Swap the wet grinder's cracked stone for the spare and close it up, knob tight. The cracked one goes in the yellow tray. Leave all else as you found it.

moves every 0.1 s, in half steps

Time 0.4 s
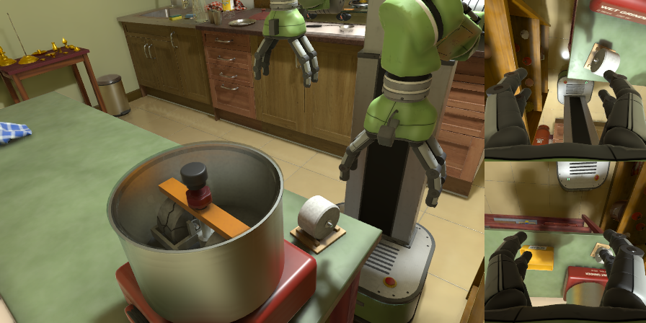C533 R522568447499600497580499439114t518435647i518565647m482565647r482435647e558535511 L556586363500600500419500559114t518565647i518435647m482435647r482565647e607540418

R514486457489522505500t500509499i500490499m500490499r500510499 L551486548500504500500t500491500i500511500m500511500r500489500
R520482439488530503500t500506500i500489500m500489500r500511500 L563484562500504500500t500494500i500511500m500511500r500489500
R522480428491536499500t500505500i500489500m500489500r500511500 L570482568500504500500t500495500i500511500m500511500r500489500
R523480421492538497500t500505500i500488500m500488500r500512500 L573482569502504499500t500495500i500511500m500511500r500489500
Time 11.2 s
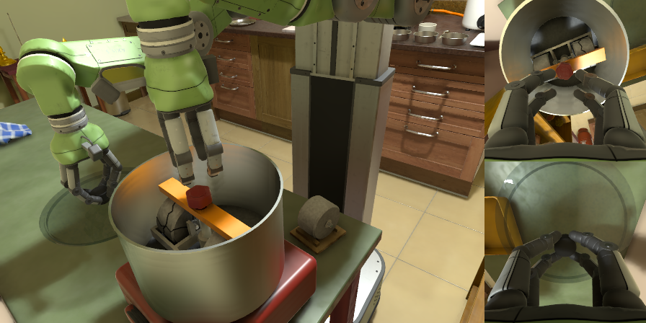C533 R421597384500600500431500427010t519487646i518514646m482513646r482487646e468539445 L481559345500600500462500592030t518523647i518477646m482477646r482523646e538516393

R498598501
R501592502
R503568501
R503544501
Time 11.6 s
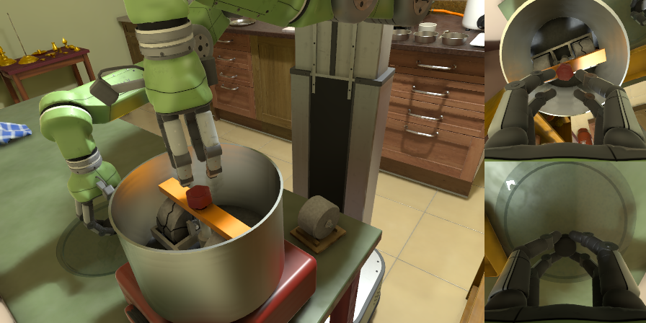C533 R420619384501600500430501428010t519487646i518514646m482513646r482487646e467545445 L481560344500600500462500592030t518523647i518477646m482477646r482523646e538516393

R503526501
R503518501t499507497i501489496m501489496r501511496
R503508501t500502499i500496499m500496499r500504499
R503502501t500499500i500501500m500501500r500499500
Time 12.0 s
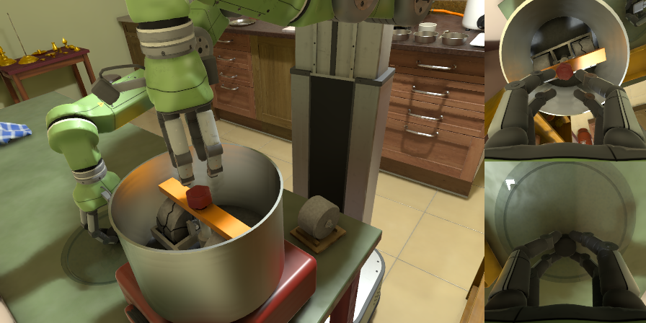C533 R420625384500600500430500428011t519487646i518514646m482514646r482487646e467546444 L481560345500600500462500592030t518523647i518477646m482477646r482523646e538516393

Rt500499500i500501500m500501500r500499500
Rt500498500i500502500m500502500r500499500
Rt500498500i500502500m500502500r500498500
Rt500494500i500506500m500506500r500494500
Rt499489500i500511500m500511500r500489500
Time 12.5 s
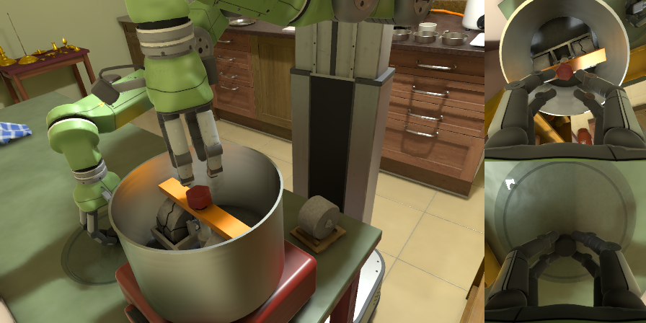C533 R420625384500600500430500428022t519482646i518519646m482518646r482482646e467546444 L481560344500600500462500592030t518523647i518477646m482477646r482523646e538516393

Rt499491500i500511500m500509500r500489500
Rt500496500i500505500m500505500r500494500
Rr500499500
Ri500499500
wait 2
L503498501
hold
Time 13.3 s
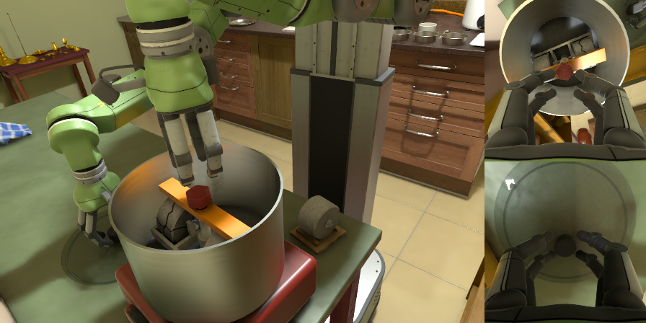C533 R420625384500600500430500428035t519475646i518526646m482525646r482475646e467546444 L481560344500600500462500592030t518523647i518477646m482477646r482523646e538516393

R502500499 L504498500
hold
R503498501
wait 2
L501504502500504500500
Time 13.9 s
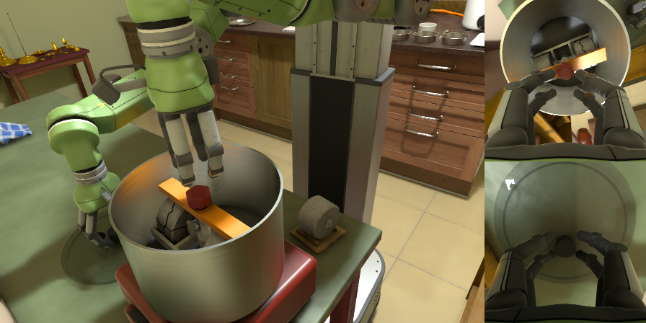C533 R420625384500600500430500428035t519475646i518526646m482525646r482475646e467546444 L481560344500600500462500592030t518523647i518477646m482477646r482523646e539516393

L501512502500510500500
L500524500498520501500e503504501
L498536501498528501500e503508501
L499542503501530502500e500514500
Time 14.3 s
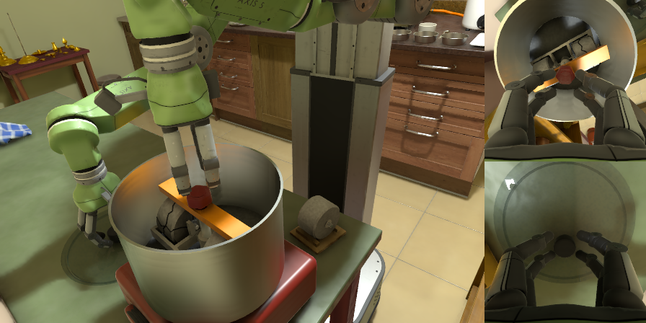C533 R420625384500600500430500428035t519475646i518526646m482525646r482475646e467545444 L481563344500600500472500596030t518523647i518477646m482477646r482523646e539517393

L501542502501530502500t500497500i500502500m500502500r500498500e502514499
L502528499500522500500t500491500i500507500m500507500r500493500e502504499
Re497496497 L503516501500514500500t500496500i500502500m500502500r500498500e500494500
Lt500495498i500508498m500508498r500492498e500496500
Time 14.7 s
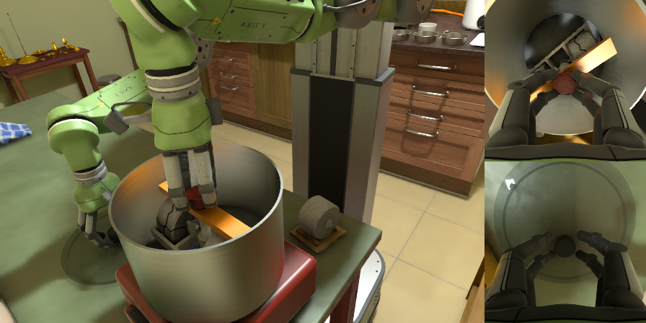C533 R420625384500600500430500428035t519475646i518526646m482525646r482475646e467545444 L480572344500600500492500600020t518517647i518481646m482481646r482519646e539518393

Lt500490495i500516494m500516494r500484494
L503500501t500486494i500521492m500521492r500479492
Lt500490497i500515495m500514495r500486495
Lt500491497i500514495
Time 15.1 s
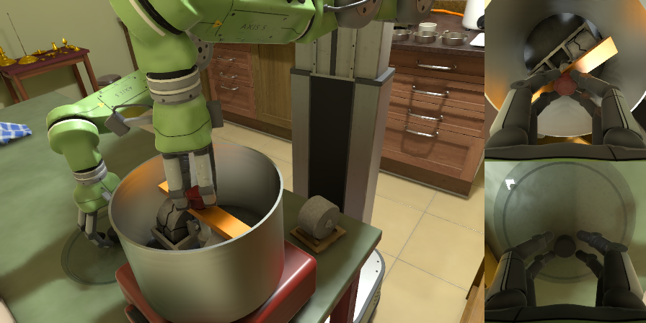C533 R420625384500600500430500428035t519475646i518526646m482525646r482475646e467545444 L480572344500600500492500600013t519514645i518486645m482486645r482514645e539519393

Lm500513495r500486494
Lt500490496i500515494
Lm500514494r500485494
R503496501 L502498504498494501500i500516493m500515494r500484494
R503484501 L501498502498456501500t499489496i500517493
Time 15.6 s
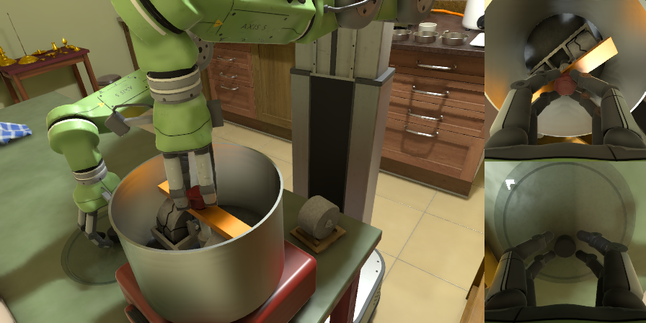C533 R421625384500600500430500428035t519475646i518526646m482525646r482475646e467545444 L480572344500600500486500599012t519513645i518485645m482486645r482514645e540519394

R501468502t499496500i500503500m500504500r500496500 L503498501500416500500m500516493r500484493
R501442502500502500500t499490500i500509500m500509500r500491500 L503498501500398500500t499488495i500519492m500517493r500482492
R501418502t500486500i500514500m500514500r500486500 L503498501500394500500t499487494i500521490m500519491r500480491
R503400501t500483500i500517500m500517500r500483500 L503498501500392500500
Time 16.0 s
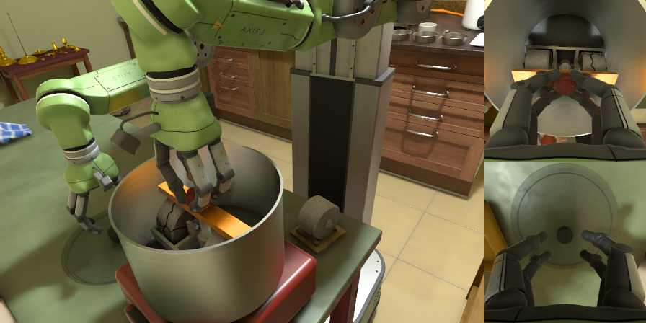C533 R420611384500600499430499429056t518464646i518536646m482535646r482465646e468544446 L480572344500600500422500562012t519513645i518486645m482486645r482514645e539523393

R503394501t500483500i500518500m500518500r500481500 L503498501500392500500t500485493i500522490m500521491r500479490
R503394501t500484500i500517500m500517500r500483500 L503498501500394500500
R503392501502502499500 L503498501500394500500
R507392501 L501498502500394500500
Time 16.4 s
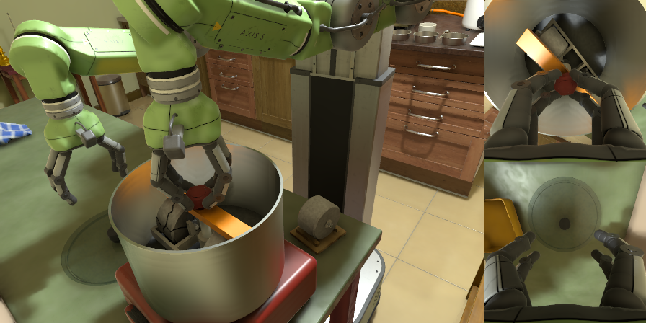C533 R421588384499600499429499429092t518446646i518554647m482554647r482446647e468538446 L480572344500600500401500487011t519513645i518486645m482487645r482514645e538527393

R516394502 L501498502500394500500
R528398504 L503498501500394500500
R535400507 L503498501499394498500
R545410509502502499500 L503498501499394498500
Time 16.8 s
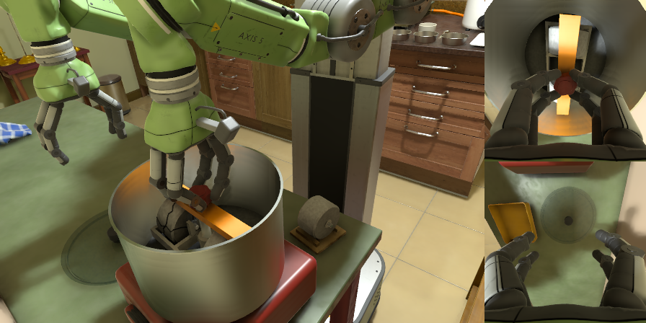C533 R426566385499600499429499430094t518445646i518555647m482555647r482446646e469528445 L480572344501600500440500420011t519513645i518486645m482487645r482514645e537530392

R549420508e511472500 L503498501500394500500e497504497
R542444506 L503498501500394500500
R529466503 L503498501500392500500
R516484502 L503498501500392500500
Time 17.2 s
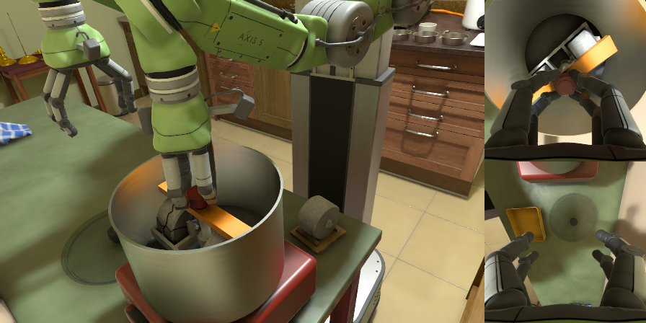C533 R434556386499600499429499430094t518445646i518555647m482555647r482446646e473522447 L480572344500600500516500401011t519513645i518486645m482487645r482514645e537533391

L503498501500394500500
L503498501500394500500
L503498503500394500500
L503498503500394500500
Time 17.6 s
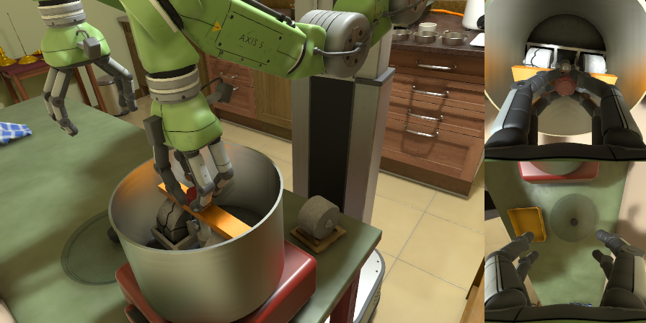C533 R434556386500600500429500430094t518445646i518555647m482555647r482446646e473521447 L480572344500600500582500443011t519513645i518486645m482487645r482514645e536536390

L503498503500394500500
L503498503500394500500
L503498503500394500500
L503498503500392500500
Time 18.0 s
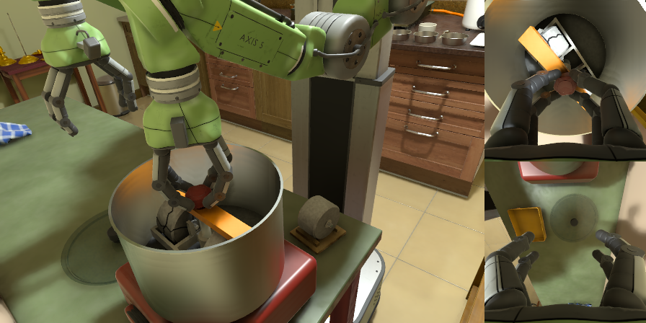C533 R434556386500600500429500430094t518445646i518555647m482555647r482446646e473521447 L480572344500600500598500519011t519513645i518486645m482487645r482514645e536537390

L503498503500392500500
L503498503500394500500t498486494i501522490m501520491r501479490
L503498503500394500500
L503498503501394502500i501522490m501520491r501479491
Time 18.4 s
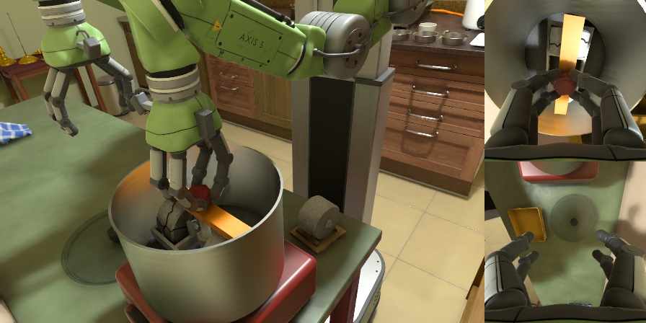C533 R434556386500600500429500430094t518445646i518555647m482555647r482446646e473521447 L480572344500600500554500584011t519513645i518486645m482487645r482514645e536537390

L503498501501394502500t499489496i501517493m501516494r501484494
L503498501500394500500t500496499i500506498m500506498r500494498
L502498504500400500500t500500499i500499500m500499500r500501500
L502498504500438500500t500501500i500499500m500499500
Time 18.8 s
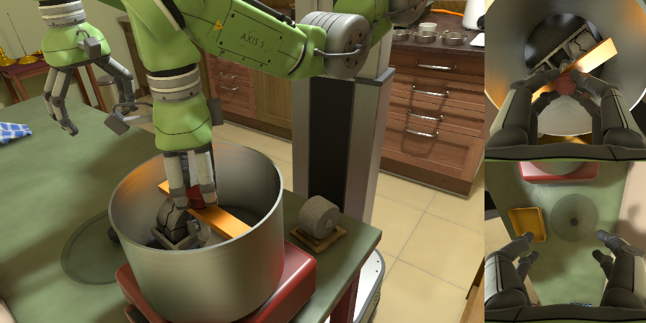C533 R434556386500600500429500430094t518445646i518555647m482555647r482446646e473521447 L480571344500600500490500599014t519514646i518485646m482486646r482515646e536537390

L503498501500478500500t500502500i500499500m500499500r500501500
L503498501500496500500t500502500i500499500m500499500r500502500
Lt500506500i500495500m500495500r500506500
Lt499507500i500493500m500492500r500508500
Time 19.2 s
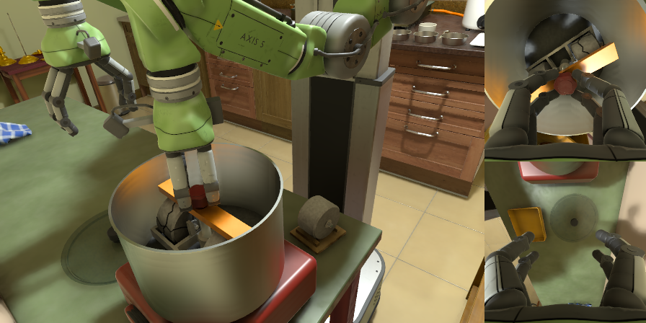C533 R434556386500600500429500430094t518445646i518555647m482555647r482446646e473521446 L480571344500600500479500598022t519519646i518481646m482482646r482519646e536537390

Lt499507500i500493500m500492500
Lt500503501i500497501m500496501r500503501
hold
L501498502500508500500
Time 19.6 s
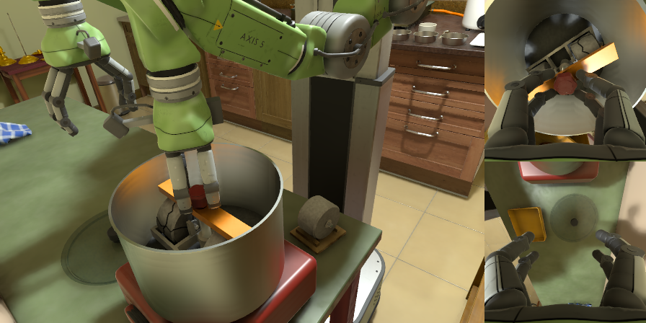C533 R434556386500600500429500430094t518445646i518555647m482555647r482446646e473521447 L480571344500600500480500598031t519524647i518476647m482476647r482523646e536537390

L501498502500544500500t500499500
L503498501500584500500
L503498503500602500500
L503498503500606500500
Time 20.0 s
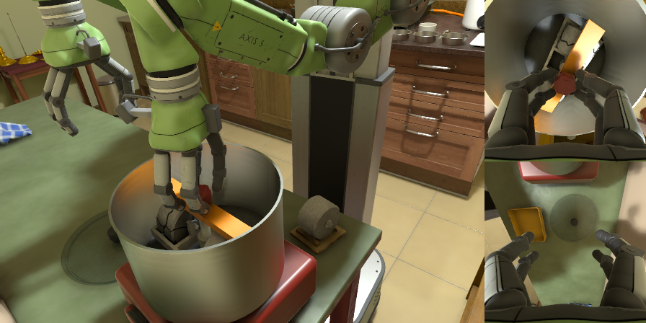C533 R434556386500600500429500430094t518445646i518555647m482555647r482446646e473521447 L480572344500600500531500595030t519523647i518477647m482477647r482523647e536535391

L501498502500608500500
L503500501501606502500
L503498501501606502500
L503498501500606500500
